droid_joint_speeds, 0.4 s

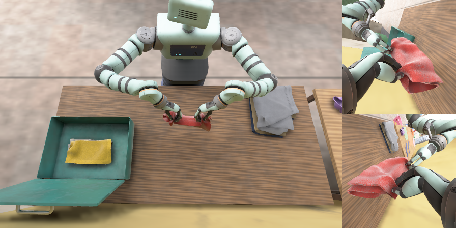R joints 95 61 -51 102 121 -78 -11, 543 -77 311, 42 1 -91, 0 100 1, 5, tips 15 33 104, 20 50 105, 4 50 105. L joints 88 52 -37 101 117 -92 -4, 543 67 312, 42 0 -91, 0 100 0, 5, tips 11 -40 102, 18 -54 105, 4 -61 105. Torso joints 183. Base. Camera 808 -77 1135, -33 -1 -94, -1 100 -1

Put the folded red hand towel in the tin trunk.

[-0.01, 0.02, 0.01, 0.01, 0.01, 0.00, -0.02, 1.00, 0.000, 0.000, 0.000, 0.000, 0.000, 0.000, 0.000, 0.000, 0.000, 0.02, -0.02, -0.01, -0.01, -0.01, 0.00, 0.01, 1.00, 0.000, 0.000, 0.000, 0.000, 0.000, 0.000, 0.000, 0.000, 0.000, 0.000, 0.003, -0.072, 0.000]
